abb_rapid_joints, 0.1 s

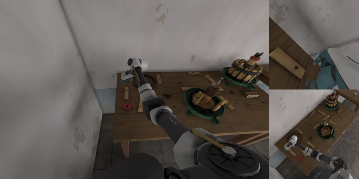R joints 52 11 58 39 -83 -75, 666 -257 66, 24 -10 -97, 39 92 0, 28, tips 15 17 124, 15 77 126, 6 44 74, -10 41 66, -22 39 60. Torso joints 311. Base. Head -26 43. Camera 97 -40 632, 61 -32 -72, -44 -90 3
MoveAbsJ [52.4,11.3,58.0,39.0,-82.9,-75.4], vmax, fine, tool0;
g_MoveTo 28.4;
Set_thumb [14.7,17.0,124.3];
Set_index [14.7,76.9,125.6];
Set_middle [6.2,43.8,74.1];
Set_ring [-9.8,40.6,65.9];
Set_little [-21.5,38.8,59.5];
Set_torso [311.4];
Set_base [0.0,0.0,0.0];
Set_head [-25.9,43.0];

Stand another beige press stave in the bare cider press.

MoveAbsJ [51.6,11.0,53.6,39.2,-78.4,-78.1], vmax, fine, tool0;
g_MoveTo 28.1;
Set_thumb [14.6,17.3,124.3];
Set_index [14.7,76.5,125.6];
Set_middle [6.0,43.1,74.6];
Set_ring [-9.6,40.5,65.0];
Set_little [-21.3,38.7,59.5];
Set_base [0.0,0.1,0.0];
Set_head [-25.9,43.1];
